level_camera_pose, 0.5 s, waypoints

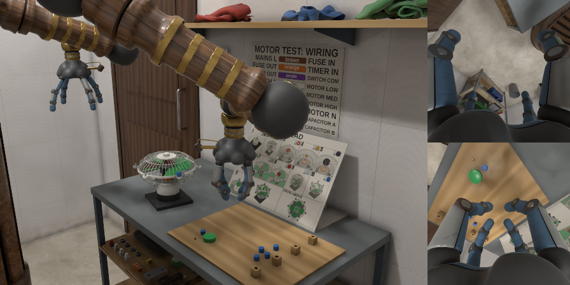R 56 497 1135, 0 100 1, 78 0 63, 42, tips 0 -31 179, 31 0 178, 0 31 179, -30 0 179. L -573 309 1639, 0 100 0, 77 0 -64, 195, tips 0 110 179, 110 0 179, 0 -110 179, -110 0 179. Base. Camera 634, 0 28 96, 100 1 0
R514624534500600501578500563042t500500500i500500500m500500500r500500500 L357577660500600500577500436195t500500500i500500500m500500500r500500500 B500500500

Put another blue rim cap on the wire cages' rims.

R538640513500600500524500597043
